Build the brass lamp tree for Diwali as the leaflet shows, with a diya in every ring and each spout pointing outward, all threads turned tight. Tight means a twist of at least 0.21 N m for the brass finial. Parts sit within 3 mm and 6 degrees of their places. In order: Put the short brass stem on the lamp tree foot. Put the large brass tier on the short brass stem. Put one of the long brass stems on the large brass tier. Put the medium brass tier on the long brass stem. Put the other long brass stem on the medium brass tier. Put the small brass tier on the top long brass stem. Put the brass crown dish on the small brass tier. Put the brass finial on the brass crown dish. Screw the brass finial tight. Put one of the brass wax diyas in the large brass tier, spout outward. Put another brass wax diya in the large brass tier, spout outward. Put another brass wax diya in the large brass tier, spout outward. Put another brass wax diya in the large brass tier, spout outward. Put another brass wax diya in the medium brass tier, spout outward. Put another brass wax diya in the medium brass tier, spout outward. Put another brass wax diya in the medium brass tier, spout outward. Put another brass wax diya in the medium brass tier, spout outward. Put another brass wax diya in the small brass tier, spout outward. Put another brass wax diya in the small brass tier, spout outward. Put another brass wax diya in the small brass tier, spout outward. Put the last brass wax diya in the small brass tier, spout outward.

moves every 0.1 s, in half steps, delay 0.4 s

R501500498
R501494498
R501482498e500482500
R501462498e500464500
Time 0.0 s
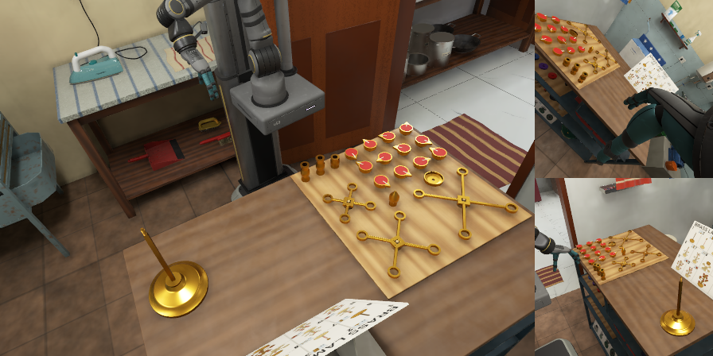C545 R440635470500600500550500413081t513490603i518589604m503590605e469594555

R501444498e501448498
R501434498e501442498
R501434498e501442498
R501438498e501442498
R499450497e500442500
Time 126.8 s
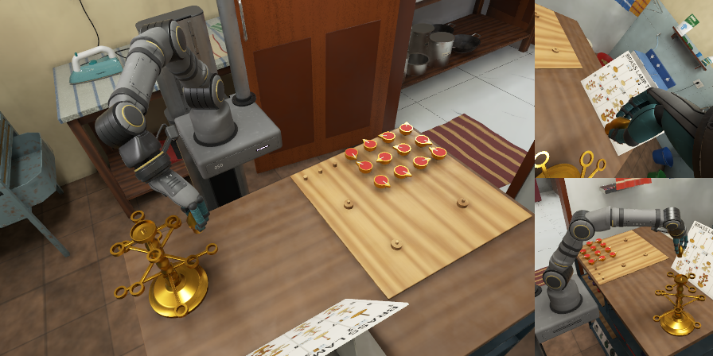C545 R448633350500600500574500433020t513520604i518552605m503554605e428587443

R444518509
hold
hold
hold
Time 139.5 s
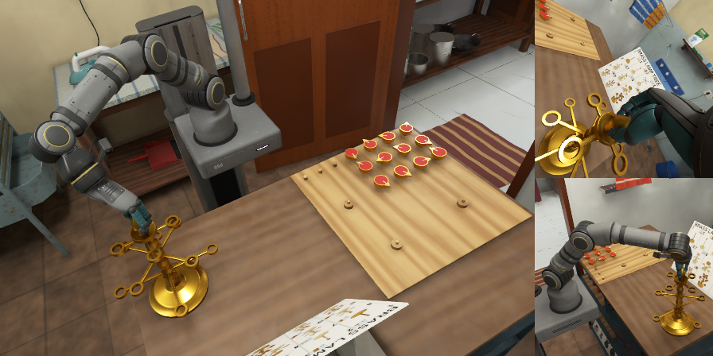C545 R416639355500600500585500447021t514521604i518555605m503555605e417591441

R500498496499640502500
R499498495499646502500
R499498495497648501500
R498498496497648501500e567488524
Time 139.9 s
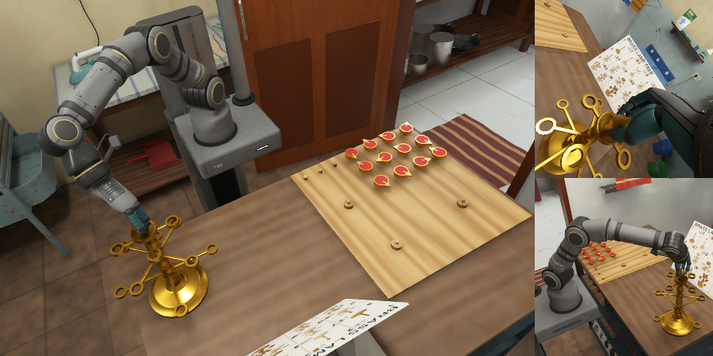C545 R416639355500600501568500427021t514521605i518555605m503555605e419588444

R496498495497648501500
R496498495496648502500
R495498497496650502500
R493496496497650505500
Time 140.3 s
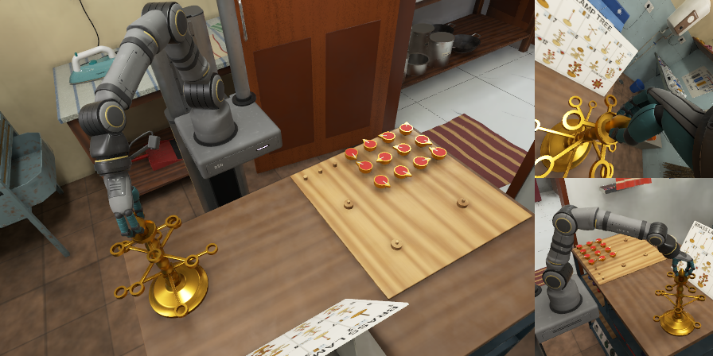C545 R416639355500600502498502400021t513522605i518555605m503555605e429581455

R492496498499650506500
R494496499500650504500
R495498501500642504500
R496498502501614503500t503515496
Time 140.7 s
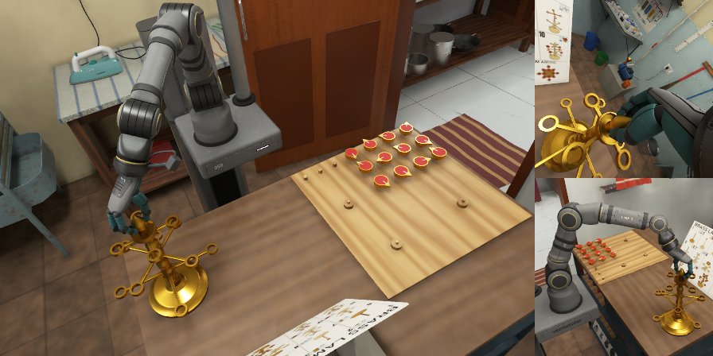C545 R416639355502600501428502430021t512522604i518555605m503556605e439581453

R498500503501580503500t502510498i499497499m500498499
R498498503502544501500t501503500i500499500m500499500
R497496501502510501500t500499500i500501500m500501500
R498498499503458499500t500499500i500501500m500501500
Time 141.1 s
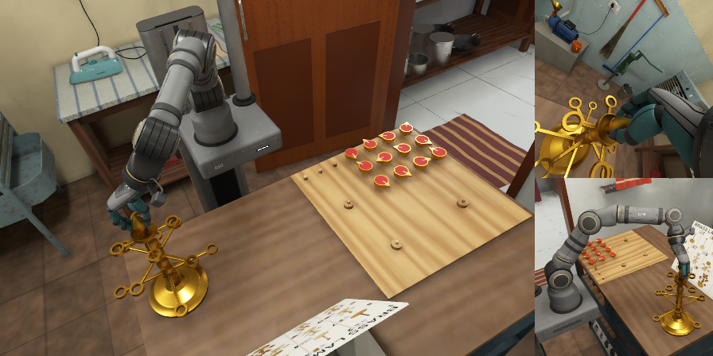C545 R415639354501600500400501492021t512521605i518554605m503555605e446592438

R498498499501408498500t501498500i500502500m500502500
R503500499501372498500t501498500i500503500m500503500
R503502502500354500500t500497500i500504500m500504500
R506502501500348500500t499497499
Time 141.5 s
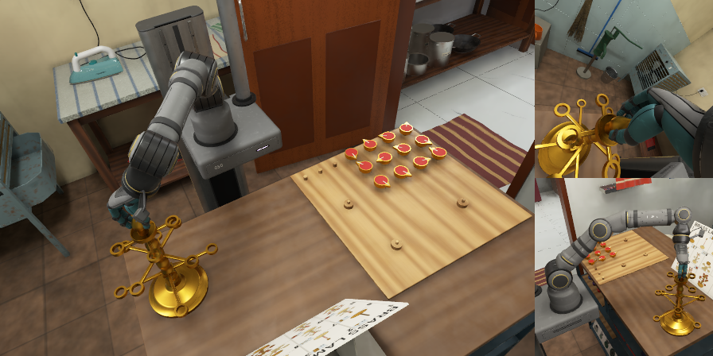C545 R415639355500600499403500525024t511519605i518555605m503556605e446601429

R506502501500346500500
R506500501498348499500t500500499i500501500m500501500
R504498500497350501500t500502500i500502500e434474552
R502496501497352501500
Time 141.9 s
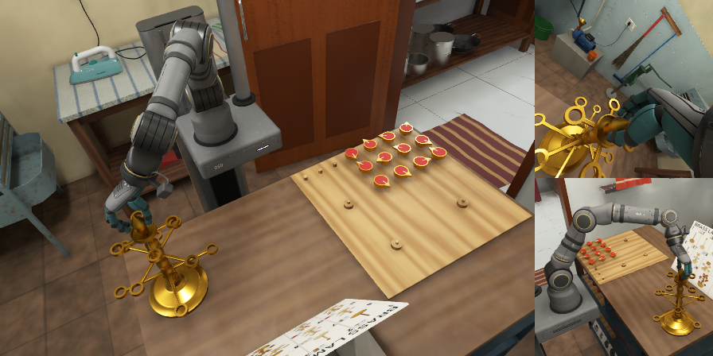C545 R415639354501600500407501463031t512515605i518558605m503560605e445588442

R500494500496352500500m501501500e428502501
R500496500497350498500t501501500
R501496498495348497500t501503500i500499501m500497500
R501494498496346495500t500505500i500496501m500495500
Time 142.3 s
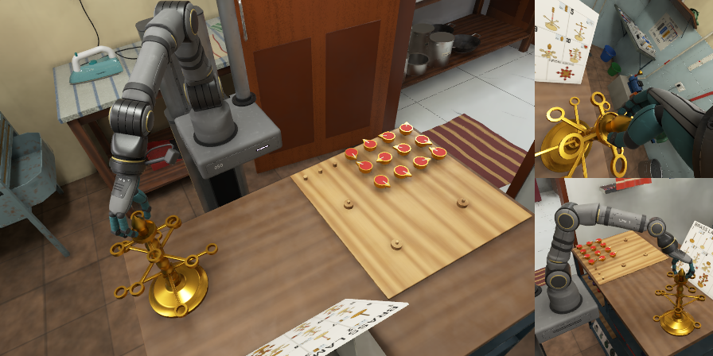C545 R416640355501600502463502407033t512515604i518560605m503561605e437581455

R501494498496350495500t500505500m500495500
R500496500499386495500t500502500i500494500m500495500
R499498502499430495500t500499500i500493500m500495500
R499500502499468497500t499500500i500493500m500495500
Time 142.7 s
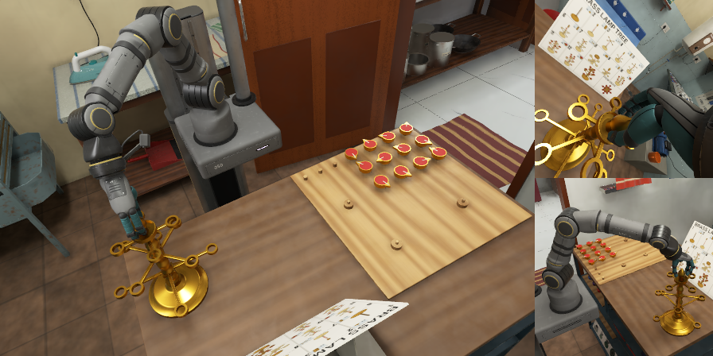C545 R416640355498600502529503404032t513517604i518561605m503561605e426582453

Rt499502500i500498500m500499500
Rt500508499i499496498m500499499
Rt500513497i499493497m500498498
R500500500500504500500t500516496i499490496m500495498
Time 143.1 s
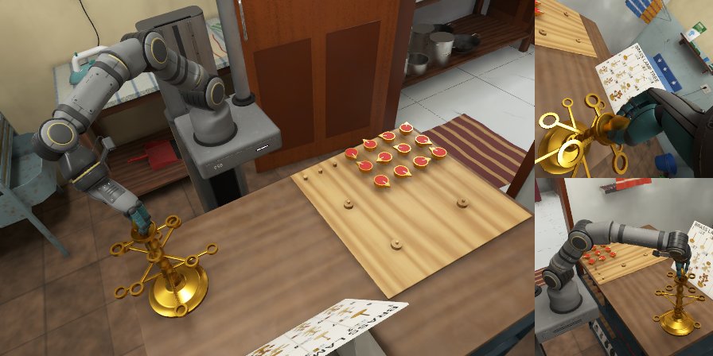C545 R416639355500600500583500444024t514518605i518554606m503554606e417590442

R501500498500540500500t500514496
R500500496500582500500
R500500496500620500500i500490497
R498500496500638500500
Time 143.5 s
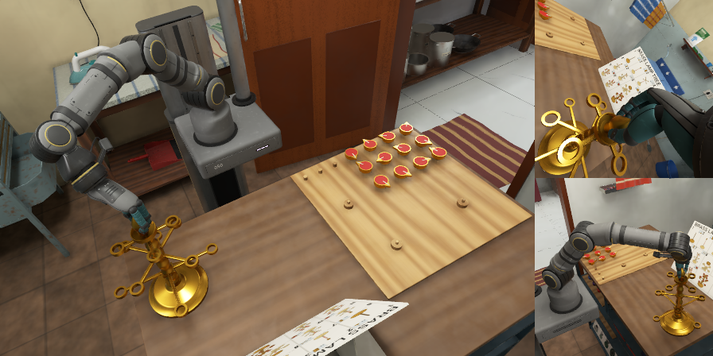C545 R416639355500600500585500447022t514520605i517554606m503554605e416591441

R498500496498644499500
R497500498497646501500
R497500498497646501500e569484528
R497498498497646501500
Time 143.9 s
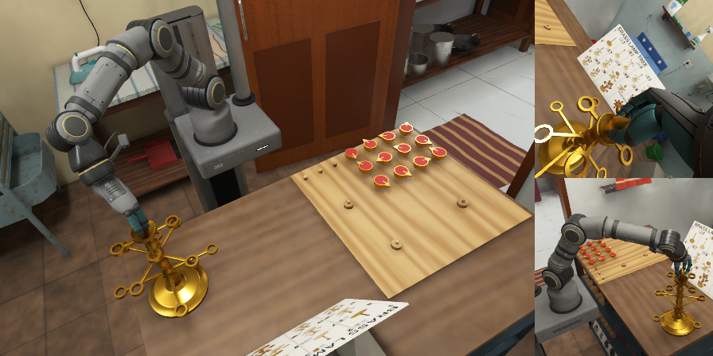C545 R416639355500600501556501417021t513520604i518553605m503554605e420586447

R497498498497648501500
R495498497498648503500e567524451
R494498499500650504500t503513497
R496498500500650504500
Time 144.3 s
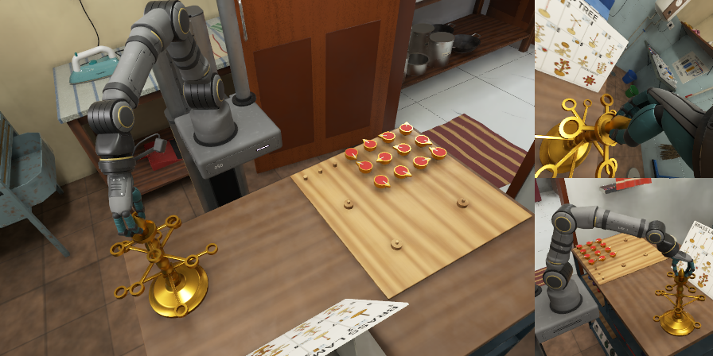C545 R416639355501600502482502402021t512521604i518553605m503554605e431580456

R496498500500650504500
R497498501500646504500
R499498502502620504500
R501500503502586504500t503512497i499494498m501497498
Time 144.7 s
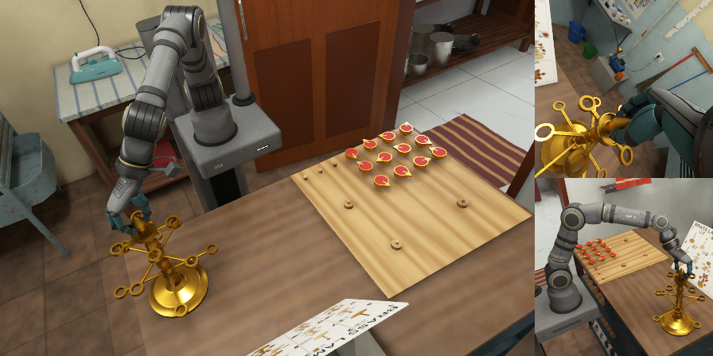C545 R416639354502600501425502434021t512520604i518553605m503554605e440582451

R501498503502550501500t502505499i500498499m500499499
R502496501502520501500t501500500i500501500m499500500
R500496500502470501500t501498500i500501500m500501500
R501498498502418501500t501498500i500501500m500501500
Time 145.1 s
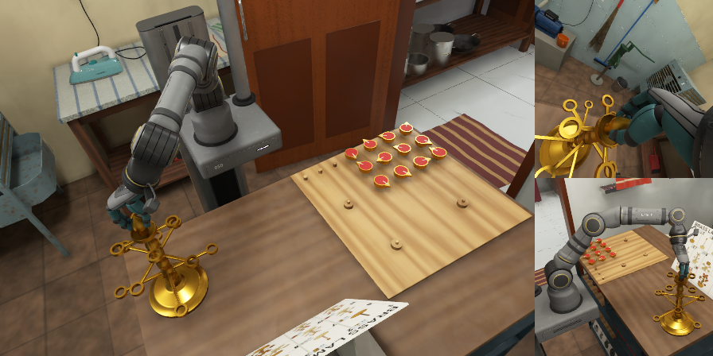C545 R415639354501600499401501511021t512520604i518552605m503554605e447595434

R503500499500376500500t500498500i500502500m500502500
R504502500501356498500t500496500i500506500m500506500
R504502500500348500500i500507500
R506502501500346500500t500499500
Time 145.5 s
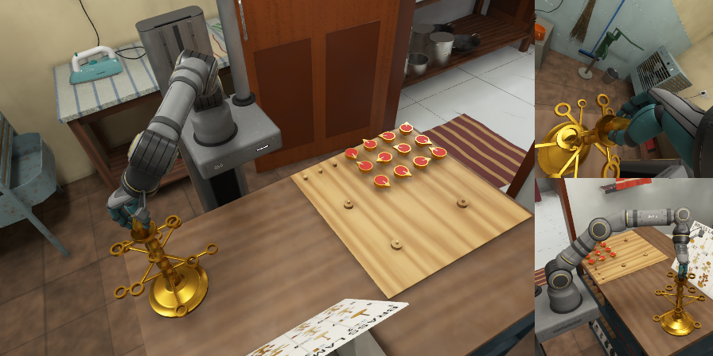C545 R415639354500600500403500523024t512518604i518554605m502555605e447600429

R506500501500346500500t500502500m501502500
R506500501498350499500
R502498501497352501500t500502500e428488530
R500496500496354500500
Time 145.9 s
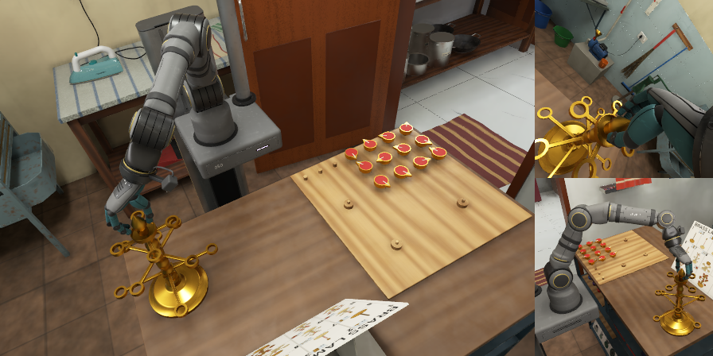C545 R415639354501600501415501448034t512514604i518560605m503561605e444586446

R498494499496352500500
R501492498497348498500t500501500i500499500m500499500
R501494498496346495500t500505500i500495500m500495500
R501496498496346495500
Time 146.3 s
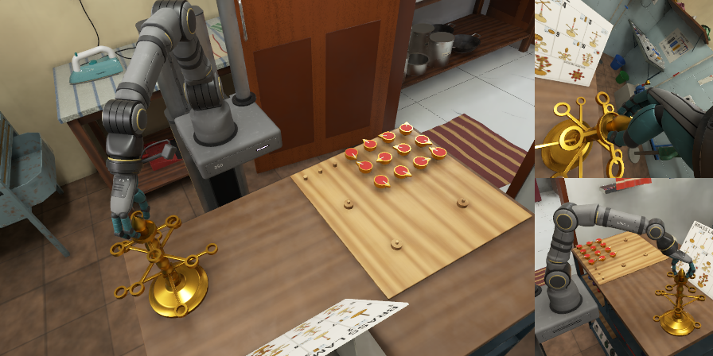C545 R416640355500600502477502403033t513516604i518562605m504562605e435580456

R499498502496376495500t500505500i500495500m500495500
R499498502498420496500t500499500i500495500m500495500
Ri500495500m500495500
Rm500495500
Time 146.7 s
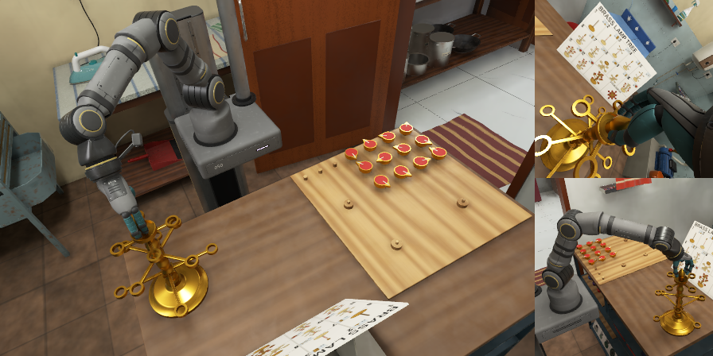C545 R416639355498600502553502415028t513519605i518559605m504559605e424583451

Rt499506499i499498499m500499499
R498500499t500513497i499495498m500499498
Rt501517496i499492497m500497498
Rm500496498
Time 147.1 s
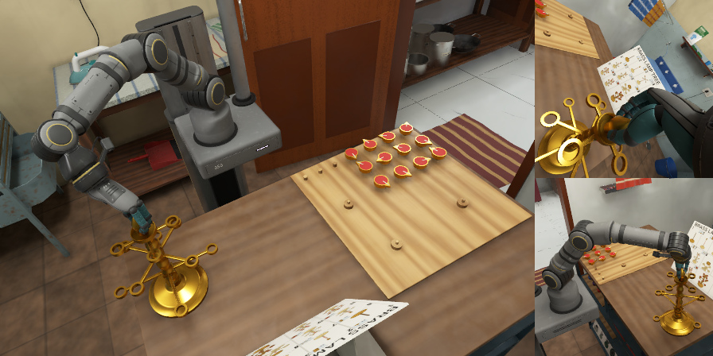C545 R416639355499600500584500446024t514518605i518554606m504554606e417591441

Rt500514497
R501498498500530500500
R502500497500574500500
R500500496500614500500
R500500496500636500500
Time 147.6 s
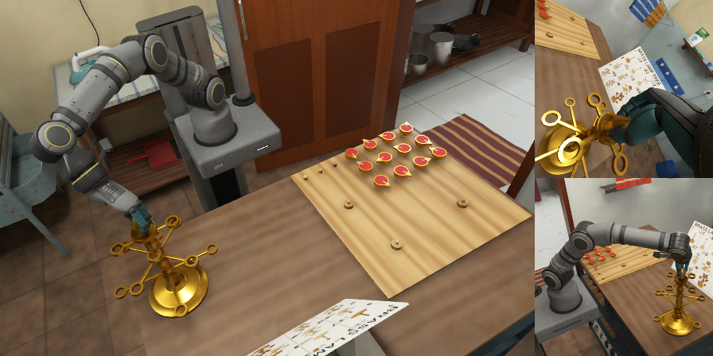C545 R416639355500600500585500447022t514521604i518555605m503554605e417591441

R498500496500642500500
R498500496497644501500
R498500496497642501500
R498500496497644501500e565492512
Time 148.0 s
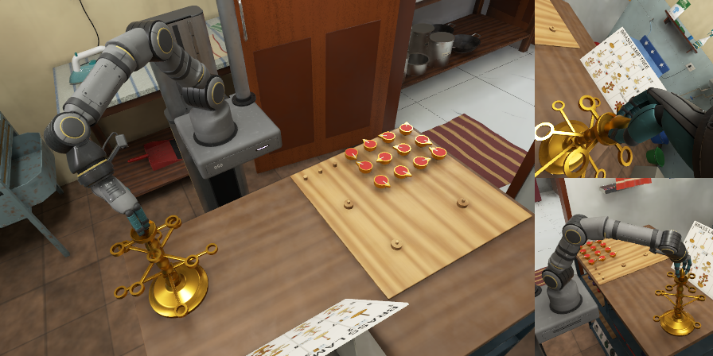C545 R416639355500600501567501425022t513520605i518554605m503554605e420586446

R495498497497646501500
R495498497498648503500
R494498499498650503500
R494498499499650506500
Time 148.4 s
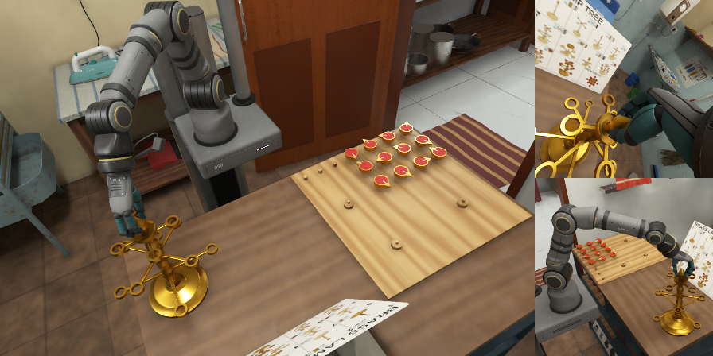C545 R416639355500600502488502401021t512521604i518554605m503555605e430580456

R493498501500650504500
R495498501500650504500
R496498502501628503500
R499500502501596503500t503514497m500496499
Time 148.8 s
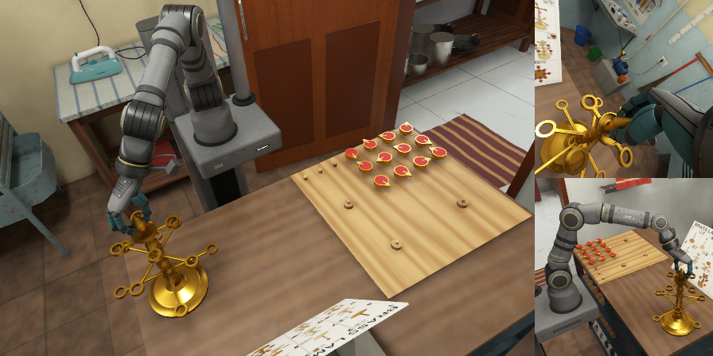C545 R416639354502600501422502438021t512521604i518554605m503555605e440582452

R499500502502560501500t502507499i500496499m500498500
R499498502t501500500i500501500m500500499
R500498500502486501500t500499500m500501500
R500498500502432501500t500498500i500502500m500502500
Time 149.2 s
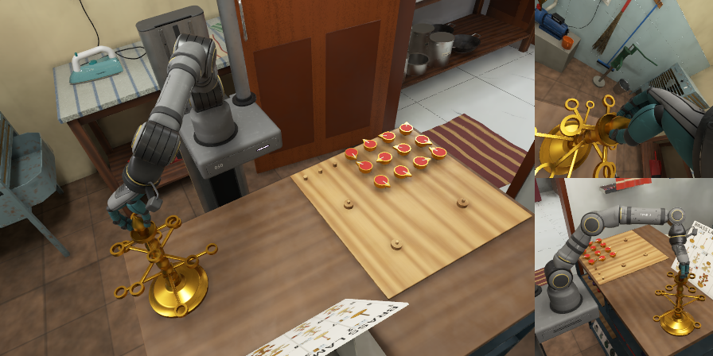C545 R415639354501600499400501508022t512520605i517554605m503555605e447593436

R500500500500388500500t501498500i500502500m500502500
R502500501500360500500t501497500i500503500m500503500
R504502500500350500500t500496500i500504500m500503500
R507502499500346500500i500503500
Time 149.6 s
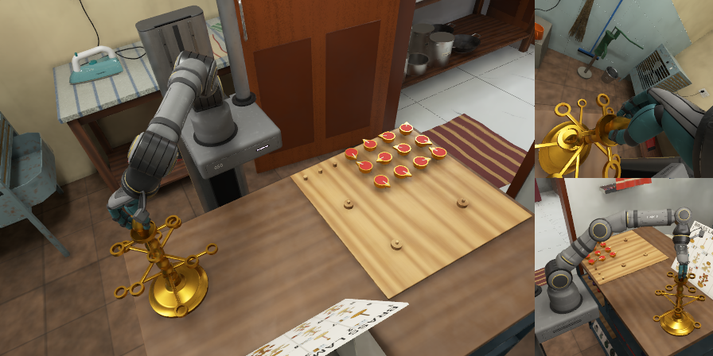C545 R415639354500600500403500525024t512519605i518555605m503556605e446600429

R506500501500346500500
R506500501498348499500t500502500i500502500m500502500
R503498502497350501500e432484539
R502496501496354500500
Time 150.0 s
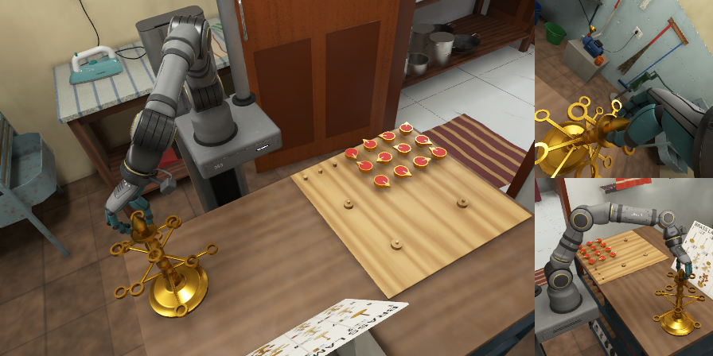C545 R415639354500600500407500463031t513515605i518558605m503559605e444586444

R498494499496352500500t500502500
R501492498497350498500
R501494498497346498500t500507499i500495500m500495500e421542437
R501494498496344495500
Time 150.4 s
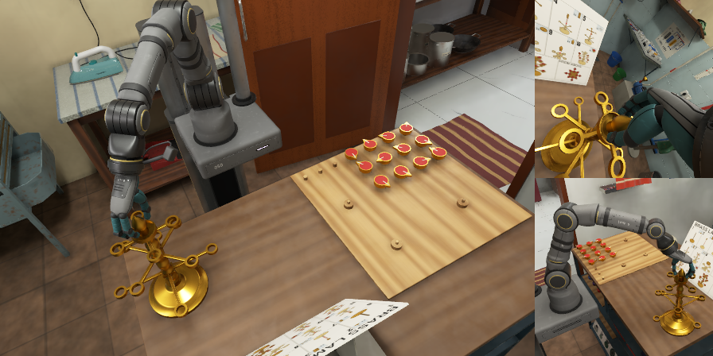C545 R416640355501600502463502407033t513515605i518561605m503561605e435580455

R500496500497364494500t500506500m500495500
R497496501497408494500t499500500i500495500m500495500
Rt499500500m500495500
Ri500495500m500495500
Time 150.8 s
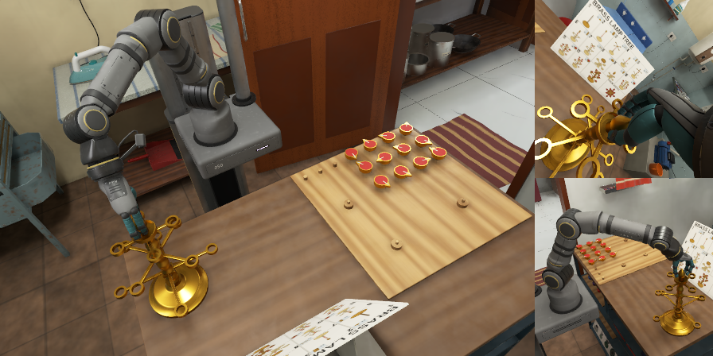C545 R416640355498600502548503412028t513519605i518559605m503559605e425583452

Rt499506499i500499500m500500499
R498500499500498500500t500512498i500496499m500499499
Rt500517496i500493497m501497498
Ri499491497m501495498
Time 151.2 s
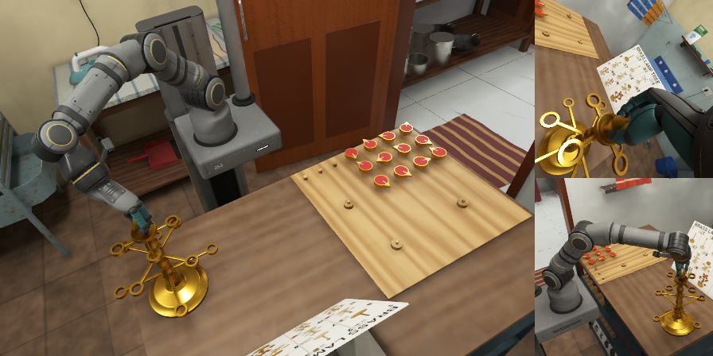C545 R416639355500600500584500445024t514518605i518555606m503554606e416591442

R501500498500518500500t500516496i499490497m501494498
R502500497500560500500m500494498
R502500497500602500500
R500500496500630500500
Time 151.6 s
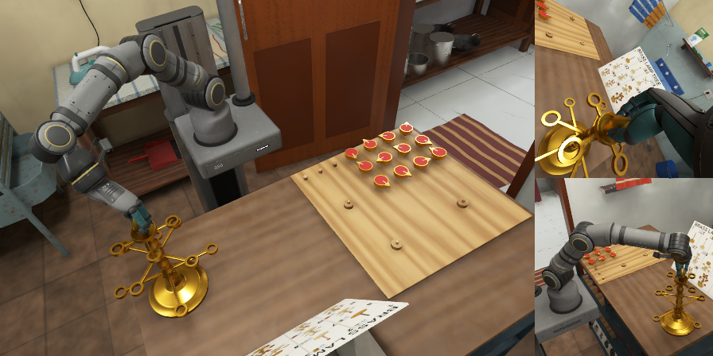C545 R416639355500600500585500447021t514521605i518555605m503554605e416591441

R499500495500642500500
R498500496500644500500
R498500496497644501500
R498500496497644501500e569488516
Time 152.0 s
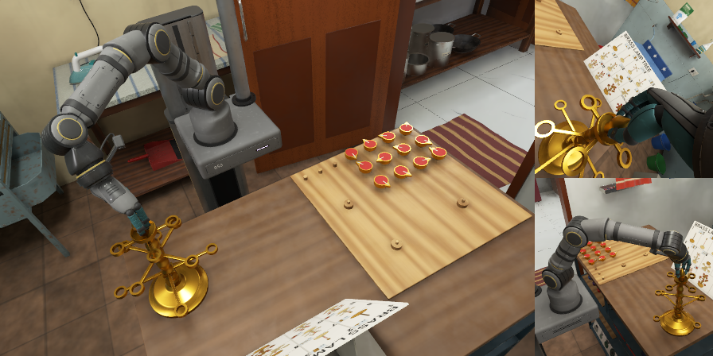C545 R416639355500600501564501423021t514520605i518554605m503554605e419587446

R497500498497644501500
R495500497499646502500
R494500499498648503500
R494498499500650504500
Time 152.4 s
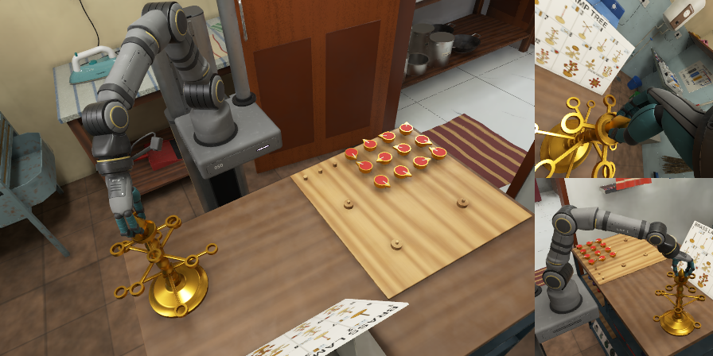C545 R416640355500600502493502400021t513521605i518554605m503554605e429581455

R496498500499650506500
R495498501501650505500
R496500502501638505500
R498500503501608503500
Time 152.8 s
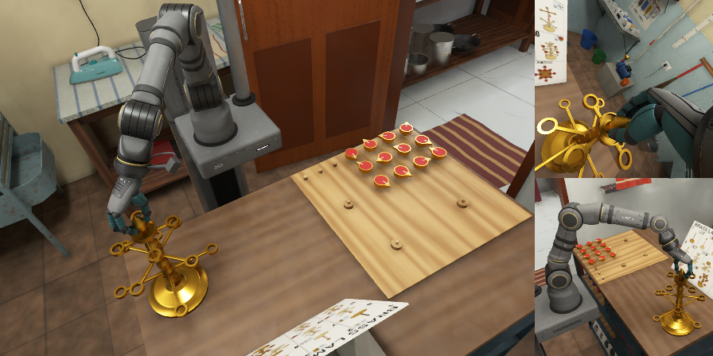C545 R416640354502600501426502433021t513521605i518554605m503554605e439581452

R499500502502572501500t502510498i500495499m500497499
R499498502502538501500t501502500i500499500m500499500
R499498502503500499500t501499500i500501500m500501500
R500500500502448501500t500499500i500501500m500501500
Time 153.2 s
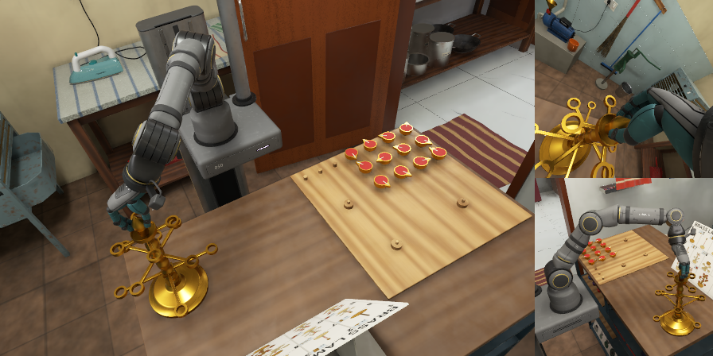C545 R415639354500600499400500503021t513520605i518553605m503554605e446592437

R500500500501400498500t500498500i500502500m500502500
R503500499500368500500t500498500i500503500m500503500
R503502502500352500500t500496500i500506500m500506500
R506502501500346500500t500497499
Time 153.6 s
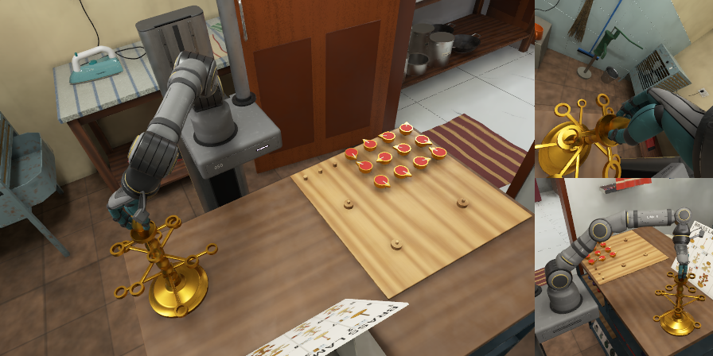C545 R415639354500600500403500523024t513518605i518555606m503555606e446600429

R506500501500346500500t500499499
R506500501500348500500t500502499
R504498500497350501500e435480546
R502496501497352501500e428494521
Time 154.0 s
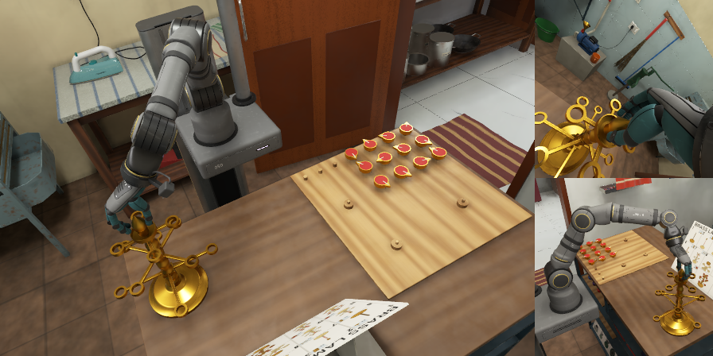C545 R415640354501600500409501459032t513515605i518559606m503560606e445587443

R500494500496354500500
R498494499497352498500
R501494498496348495500t500503501i500495500m500496500
R501494498496344495500t500504501i500494500m500494500
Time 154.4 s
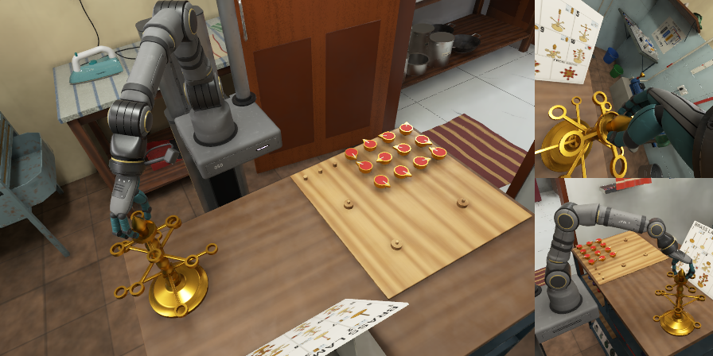C545 R416640355501600502467502406033t513516604i518561606m503562606e436580455

R501494498496354495500t500505500i500494499m500494499
R500496500496394495500t500506500i500494500m500494500
R499498502498438496500t499501500i500495500m500494500
Ri500501500m500495500
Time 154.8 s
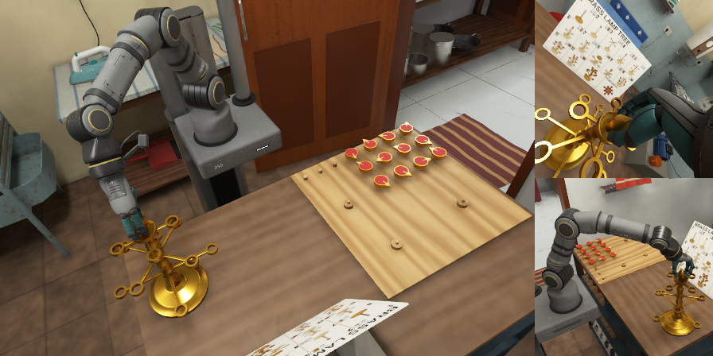C545 R416640355498600502542503409030t513517605i518559606m503560606e425582453

Rt498506499i500497499m501499499
Rt499512497i500493498m501498498
Rt499513497i499491498m501497498
Rm500495498
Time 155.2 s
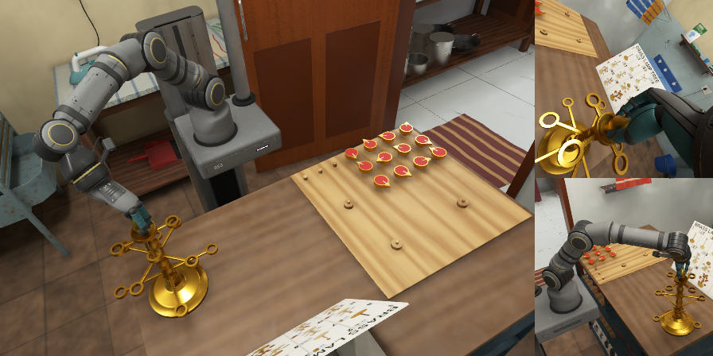C545 R416639355499600500583500445023t514518605i518554606m503553606e416590442

hold
R501500498500526500500t500512497
R500500496500568500500i500491497
R500500496500610500500
R499500495500634500500t500513497
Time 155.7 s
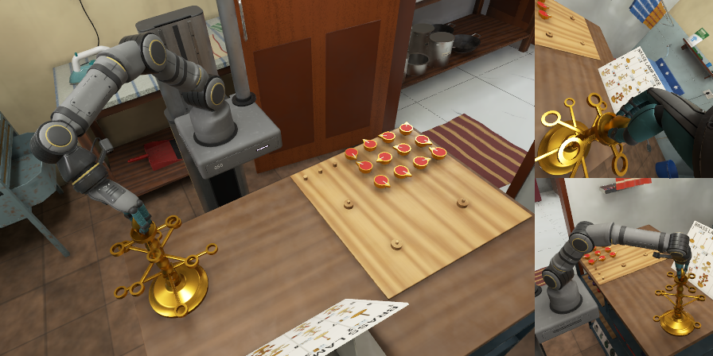C545 R416639355500600500585500447021t514520605i518554606m503554605e416591441

R498500496500644500500i499493498
R497500498500644500500t501515496i499492497
R497500498497642501500t502517496i499491497m500495498
R497500498497640501500t502516496e569492512
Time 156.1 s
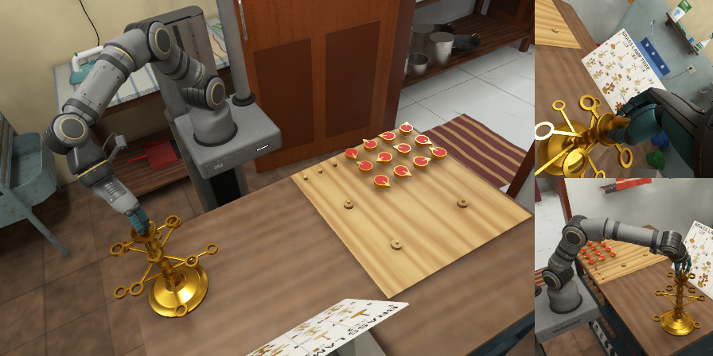C545 R416640355500600501561501421021t514520605i518553605m503553605e419587446

R495498497497640501500
R495498497499644502500m501494498
R494498499498646503500
R494498499500650504500
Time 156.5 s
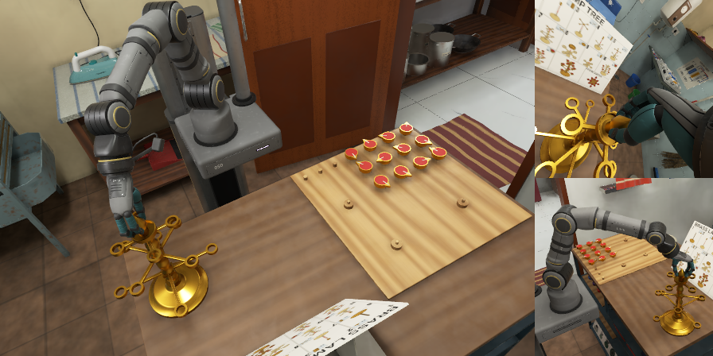C545 R416640355500600502499502400021t513521605i518554605m503554605e430580456

R496498500499650506500
R495498501501650505500
R498498503500634504500
R499500502501604503500
